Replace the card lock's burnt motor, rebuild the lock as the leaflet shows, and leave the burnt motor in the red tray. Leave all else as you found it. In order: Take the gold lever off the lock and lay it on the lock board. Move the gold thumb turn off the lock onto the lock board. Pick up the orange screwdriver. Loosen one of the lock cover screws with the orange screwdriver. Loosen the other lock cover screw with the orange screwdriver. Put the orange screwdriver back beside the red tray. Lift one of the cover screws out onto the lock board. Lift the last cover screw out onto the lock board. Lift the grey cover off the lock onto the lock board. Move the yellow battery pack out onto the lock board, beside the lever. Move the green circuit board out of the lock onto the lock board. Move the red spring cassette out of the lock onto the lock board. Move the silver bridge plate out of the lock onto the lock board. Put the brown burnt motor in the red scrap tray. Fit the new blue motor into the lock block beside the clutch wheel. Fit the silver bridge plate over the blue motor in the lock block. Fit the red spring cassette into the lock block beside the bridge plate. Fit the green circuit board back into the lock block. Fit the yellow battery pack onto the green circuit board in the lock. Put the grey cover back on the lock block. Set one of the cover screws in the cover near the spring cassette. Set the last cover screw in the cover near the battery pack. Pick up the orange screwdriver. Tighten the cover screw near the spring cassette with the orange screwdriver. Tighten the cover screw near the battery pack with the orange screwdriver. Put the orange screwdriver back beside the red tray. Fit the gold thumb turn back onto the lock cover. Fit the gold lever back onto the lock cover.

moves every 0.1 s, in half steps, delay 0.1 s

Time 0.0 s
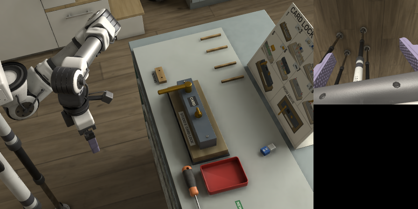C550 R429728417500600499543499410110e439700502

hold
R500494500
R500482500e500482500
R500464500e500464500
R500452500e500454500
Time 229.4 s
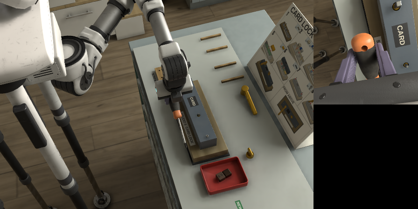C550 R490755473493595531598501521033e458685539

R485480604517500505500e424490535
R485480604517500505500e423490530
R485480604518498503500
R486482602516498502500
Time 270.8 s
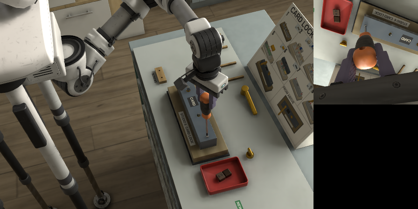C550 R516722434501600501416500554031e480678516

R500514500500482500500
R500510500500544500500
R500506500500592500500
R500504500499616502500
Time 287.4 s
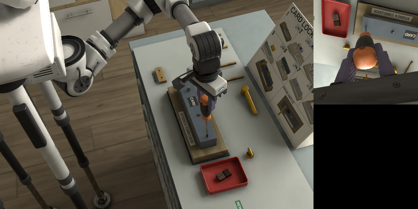C550 R516724434501600501457500590031e484687516

R500504500499620502500e498504506
R500502500499620502500
R500502500499620502500e496500505
R500502500499620502500e496500505
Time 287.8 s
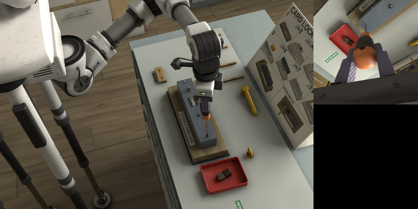C550 R516724434501600500532499595031e484688516

R500504500498620501500e495496505
R500502500499620502500e501508502
R502502499499620502500e502506501
R502502499499620504500e504510499
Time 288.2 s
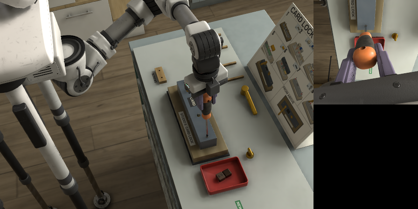C550 R516724435501600500594499535031e484688517

R501504498499620502500e500500500
R501504498499620502500e498496501
R501504498499620502500e499500502
R501504498499620504500e502506501
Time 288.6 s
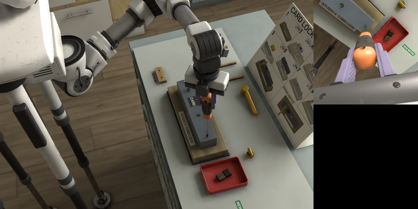C550 R516724434500600500581500441031e484687516

R501502498499620504500e502504499
R501504498499618504500e498494499
R499504498499618502500e502504501
R498504499499620502500e500500500
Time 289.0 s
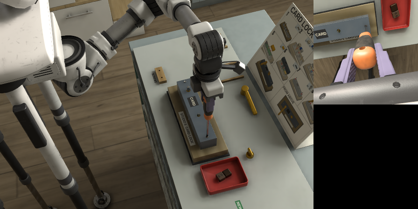C550 R516724434500600500507500400031e484687516

R499504498499614502500e502504499
R501504498499572502500
R500500500500488500500
hold
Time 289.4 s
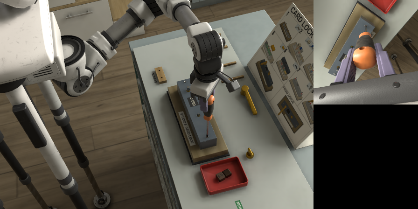C550 R516724434500600501448501414031e484687516

hold
hold
hold
R500494500499492502500
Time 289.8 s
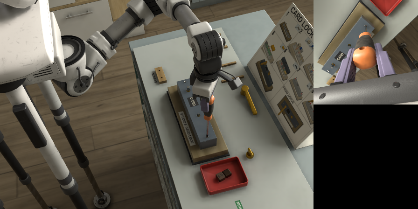C550 R516724434500600501460501408031e484686516

R502488501499488502500
R500480500499490502500
R499478496498492499500
R493488479490470499500
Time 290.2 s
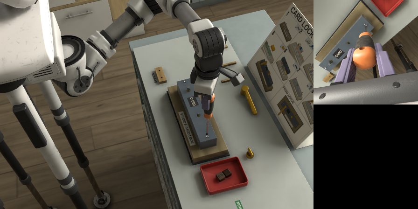C550 R516721434499600500467500406031e483684515

R488504461482442499500
R482514445475420499500
R480518436470410504500
R477520433466406509500
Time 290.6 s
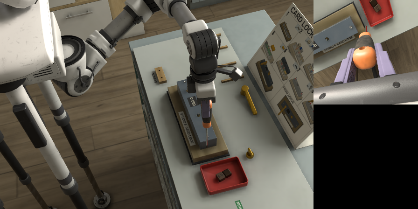C550 R513723423503599483520483403031e482683517

R478522431465404515500
R478526431463406521500
R480528430460408524500e508532508
R480530430458410530500e513538506
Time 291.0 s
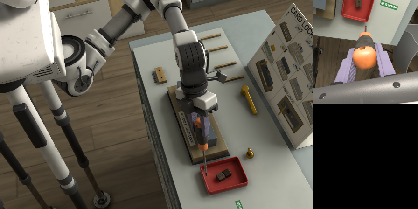C550 R509728409509592462578470446031e481685518

R479534428457414536500e508520500
R479536428457416542500
R480542430459422543500
R485564448470446533500
